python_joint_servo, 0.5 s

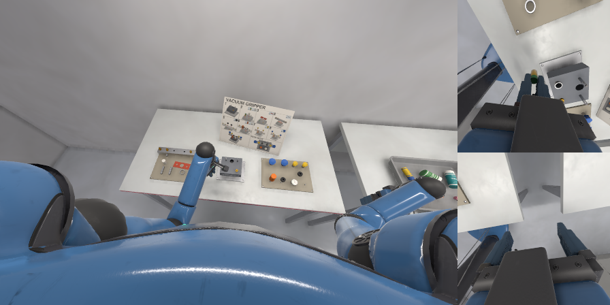R joints 60 27 76 0 -103 -60, 336 -662 150, 0 0 -100, 0 -100 0, 94. L joints -14 -1 111 0 -110 74, 413 133 137, 0 0 -100, 87 -49 0, 14. Torso joints 834. Base. Head 6 59. Camera 97 7 894, 51 5 -86, 10 -99 0
right.servo_j([1.050, 0.466, 1.323, 0.000, -1.790, -1.050])
right.gripper.move(0.094)
left.servo_j([-0.242, -0.016, 1.941, 0.001, -1.921, 1.297])
left.gripper.move(0.014)
torso.move(0.834)
base.move(0.000, 0.000, 0.000)
head.move(0.103, 1.033)

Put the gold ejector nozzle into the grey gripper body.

left.servo_j([-0.279, 0.036, 1.918, 0.000, -1.950, 0.966])
left.gripper.move(0.000)
